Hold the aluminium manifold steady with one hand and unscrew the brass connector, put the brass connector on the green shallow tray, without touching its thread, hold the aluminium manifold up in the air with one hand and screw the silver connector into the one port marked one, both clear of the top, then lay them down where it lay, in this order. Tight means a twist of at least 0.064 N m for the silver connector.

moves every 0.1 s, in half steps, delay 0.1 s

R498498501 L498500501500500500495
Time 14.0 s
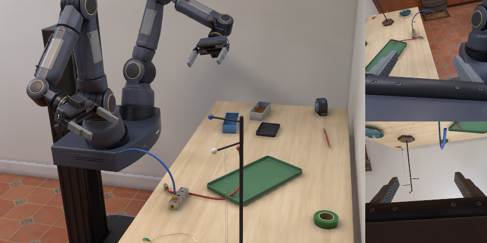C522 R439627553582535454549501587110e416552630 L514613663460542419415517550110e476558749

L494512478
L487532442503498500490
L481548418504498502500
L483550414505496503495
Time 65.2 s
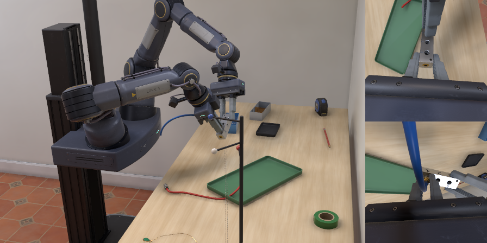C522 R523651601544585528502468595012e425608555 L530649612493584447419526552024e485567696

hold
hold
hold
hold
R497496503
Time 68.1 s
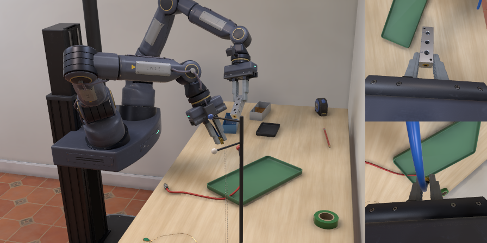C522 R522652576540589477589469534012e425584568 L544641636493584446418526552024e489563711

R504526483499558487500e538502504
R504526483500558484500e540506503
R505524485500556482500e541508501
R505526485499556480500e544514499
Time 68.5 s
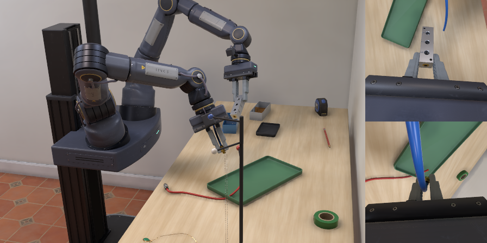C522 R523658572536585461591459495012e432583570 L544641636493584446418526552024e489563711

R504526483497554479500e546518497
R502526485497554476500e544522496
R502526485496554474500e547526496
R504532486496554474500e553534496
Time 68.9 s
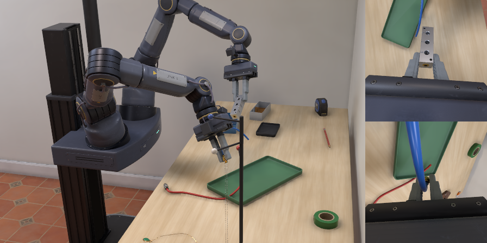C522 R525664568530578446574445462012e441586569 L544641636493584446418526552024e489563711

R504538486496550474500e553540496
R502544490497538481500e546540495
R500546494498524489500e536538493
R499546498
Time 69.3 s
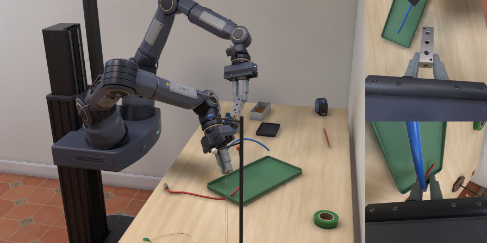C522 R526673565523573435550434443012e451594568 L544641636493584446418526552024e489563711

R498542501
R497524503
R497508503
hold
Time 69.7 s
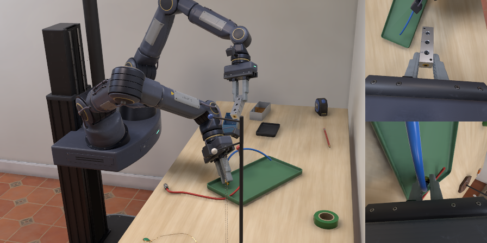C522 R525680565522572434547433442012e455599567 L544641636493584446418526552024e489563711

hold
R500498503500500500510
hold
hold
hold
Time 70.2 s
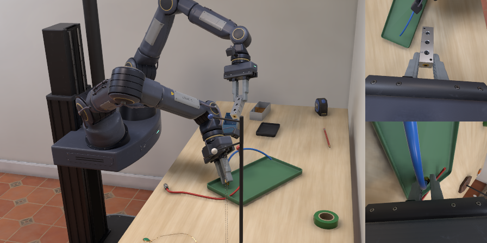C522 R525681565522572435547433442021e455600567 L544641636493584446418526552024e489563711

hold
R500496500
R500494497
R502492496
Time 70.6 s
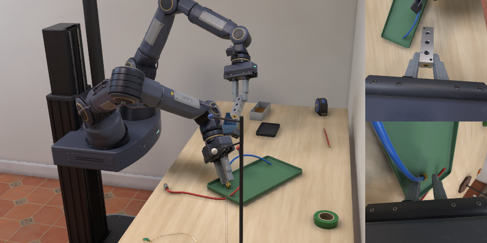C522 R526680565522572435547433442022e455599567 L544641636493584446418526552024e489563711

hold
hold
hold
R484488500499500498503
